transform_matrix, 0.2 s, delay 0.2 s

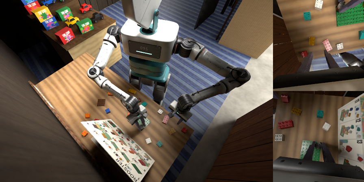R 486 96 42, 15 28 -95, 88 -47 0, 31. L 378 300 83, 0 0 -100, -46 -89 0, 52. Base. Camera 749 195 938, -50 -22 -84, -34 94 -4
right matrix: 0.444 0.884 0.146 0.486 0.840 -0.468 0.276 0.096 0.312 0.001 -0.950 0.042; gripper: 0.031
left matrix: 0.887 -0.461 0.001 0.378 -0.461 -0.887 0.002 0.300 0.000 -0.002 -1.000 0.083; gripper: 0.052
base: 0.000 0.000 0.000

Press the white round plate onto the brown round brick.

right matrix: 0.446 0.884 0.140 0.486 0.845 -0.468 0.259 0.096 0.294 0.003 -0.956 0.042; gripper: 0.052
left matrix: 0.887 -0.461 0.000 0.379 -0.461 -0.887 0.002 0.300 -0.001 -0.002 -1.000 0.083
